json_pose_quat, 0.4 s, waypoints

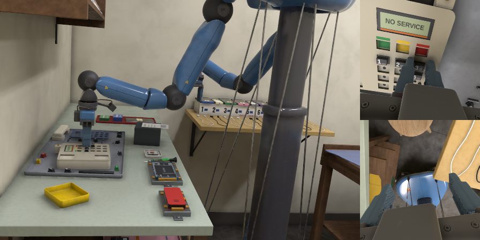R 568 -66 136, 0 0 -100, 0 -100 0, 94. L 216 656 54, 0 0 -100, 93 -37 0, 22. Base. Camera -1040 1137 441, 80 -57 -21, -56 -82 8
{"right": {"position": [0.568, -0.066, 0.136], "rotation": [0.000, 1.000, 0.000, 0.000], "gripper": 0.094}, "left": {"position": [0.216, 0.656, 0.054], "rotation": [0.001, -0.828, -0.561, 0.000], "gripper": 0.022}, "base": [0.000, 0.000, 0.000]}

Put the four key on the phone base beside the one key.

{"right": {"position": [0.567, -0.066, 0.136]}, "left": {"position": [0.217, 0.654, 0.065], "rotation": [0.001, -0.831, -0.557, 0.000], "gripper": 0.021}, "base": [0.000, 0.000, 0.001]}
